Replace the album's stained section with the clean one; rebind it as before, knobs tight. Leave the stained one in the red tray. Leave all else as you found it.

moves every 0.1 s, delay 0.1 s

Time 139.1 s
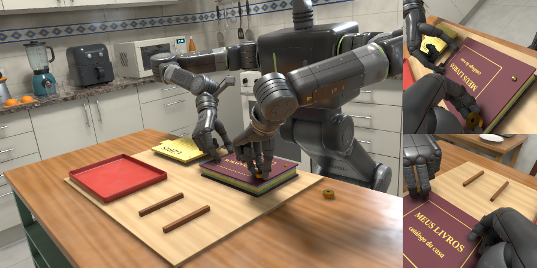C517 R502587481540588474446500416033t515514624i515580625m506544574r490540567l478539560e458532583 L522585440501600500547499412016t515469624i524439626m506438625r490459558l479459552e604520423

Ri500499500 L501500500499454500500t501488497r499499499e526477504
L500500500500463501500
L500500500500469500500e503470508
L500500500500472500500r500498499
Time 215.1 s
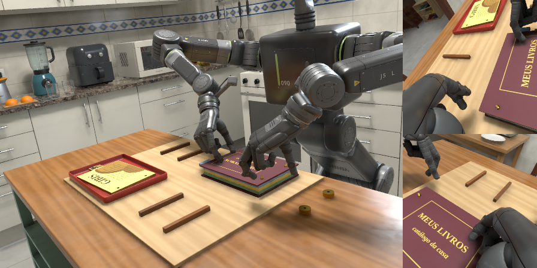C517 R504587480540588475446500416034t516512624i515580625m506544574r490540566l479539560e463513576 L525581430500599514600501490094t515510623i522399626m506404626r490460566l479461559e625522422

Rt498504500
Ri500499501
Rt497504501 L501499500t500493501i500501500m500502499
L505499496499499500500t500487501i500507500m500508499
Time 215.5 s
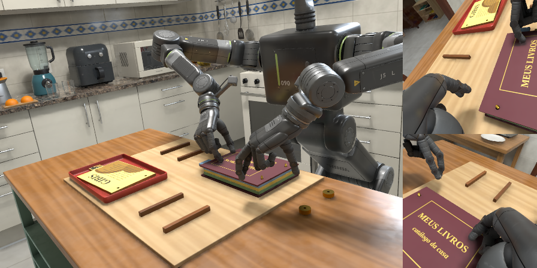C517 R504587480540588475446500416034t516513624i515580625m506544574r490540566l479539560e463513576 L525581430500599514600501490096t515510623i523398625m506394625r490460566l479461559e625522422

L511498490497497500500t500484501i500510500m500512500
Ri500499500 L519499482495496500500t500486500i500508499m500513500e518499503
L524502477495495500500t500487500i500509499m500513500e523499504
L525510476494494500500t500486500i500511500m500512500
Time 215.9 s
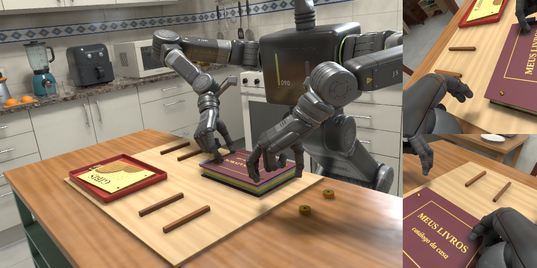C517 R504587480540588475446500416033t516513625i515580626m506544574r490540566l479539560e463512576 L532582423499600508600501496067t515491624i523409625m506410625r490460566l479461559e633521423

L523518478494494499500t500492500i501512500m500512500
Rt496504499 L517518484495495499500t500495500i501512500m500512500
L510513490496496499500t500498500i500505500m500505500
L505506496497498500500t500498500i500505500m500505500
